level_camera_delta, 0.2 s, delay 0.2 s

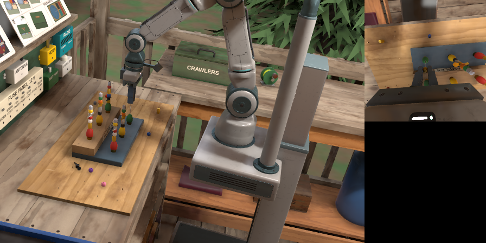R -88 730 1446, 0 100 -1, -16 -1 -99, 12. Base. Camera 865, 7 48 87, 99 -14 0

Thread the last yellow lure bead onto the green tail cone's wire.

R500546500500500500488 B500500500
